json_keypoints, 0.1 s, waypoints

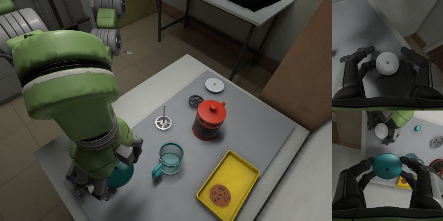R 671 -232 214, 0 0 -100, -26 97 0, 54, tips 19 -35 146, 18 35 146, -18 35 146, -18 -36 146. L 604 -282 46, 63 -40 -67, -53 -85 0, 57, tips 18 36 147, 18 -36 146, -18 -37 147, -18 37 147. Base. Camera 825 -265 600, -39 44 -81, 71 70 4
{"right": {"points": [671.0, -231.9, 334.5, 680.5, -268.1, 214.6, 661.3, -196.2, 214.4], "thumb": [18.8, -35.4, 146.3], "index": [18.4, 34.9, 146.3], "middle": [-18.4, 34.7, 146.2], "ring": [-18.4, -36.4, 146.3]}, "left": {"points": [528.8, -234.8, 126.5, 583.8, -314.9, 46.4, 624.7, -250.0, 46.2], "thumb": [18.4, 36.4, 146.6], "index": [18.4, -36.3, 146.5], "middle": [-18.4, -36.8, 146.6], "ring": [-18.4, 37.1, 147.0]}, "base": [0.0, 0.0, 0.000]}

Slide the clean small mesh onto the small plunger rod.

{"right": {"points": [670.8, -231.9, 334.8, 678.4, -260.3, 214.7, 663.7, -202.7, 214.9], "thumb": [18.8, -27.8, 145.2], "index": [16.4, 23.2, 143.8], "middle": [-20.4, 23.0, 143.4], "ring": [-20.4, -23.2, 143.8]}, "left": {"points": [528.2, -233.6, 125.2, 583.5, -315.0, 46.5, 624.8, -250.1, 46.0], "thumb": [18.4, 36.6, 146.6], "index": [18.4, -36.2, 146.4], "middle": [-18.4, -35.0, 146.6], "ring": [-18.4, 35.7, 147.2]}, "base": [0.7, -0.1, 0.000]}
